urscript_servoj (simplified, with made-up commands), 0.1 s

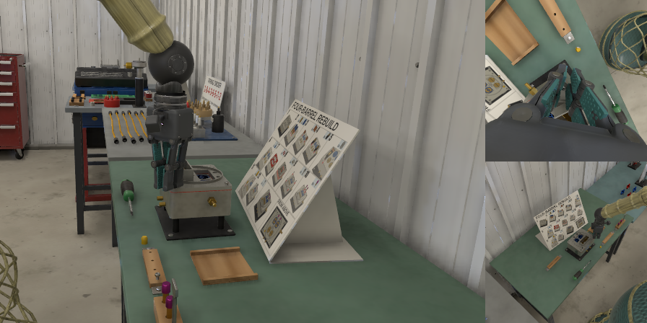R joints 144 -1 24 110 -23 -39 149, 667 -13 130, 0 -1 -100, -94 34 0, 11. Torso joints 588. Base. Camera 1010 -857 413, -21 94 -26, 97 24 6
servoj([2.5115, -0.0119, 0.4243, 1.9171, -0.3957, -0.6785, 2.5932])
rq_move(231)
set_torso([0.588])
set_base([0.000, 0.000, 0.0000])

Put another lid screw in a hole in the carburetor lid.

servoj([2.5104, -0.0087, 0.4251, 1.9194, -0.3986, -0.6758, 2.5874])
rq_move(204)
set_base([0.000, 0.000, -0.0002])
